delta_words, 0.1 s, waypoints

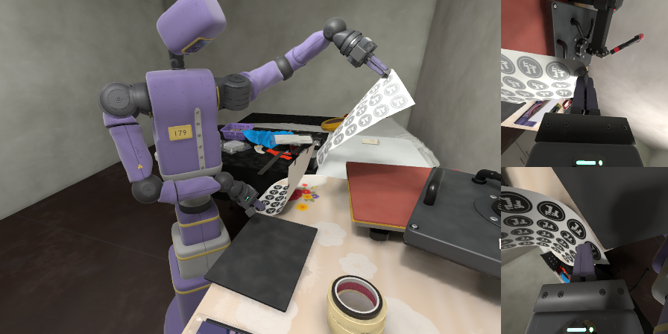R 22 503 755, 66 70 27, -65 71 -26, 0. L 358 64 746, 63 59 -50, 46 -81 -36, 2. Camera 519, -1 42 91, 100 3 0

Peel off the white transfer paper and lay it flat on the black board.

R left 1 down 3 tipleft 1 L right 6 up 8 near 3 tipright 1 close 2
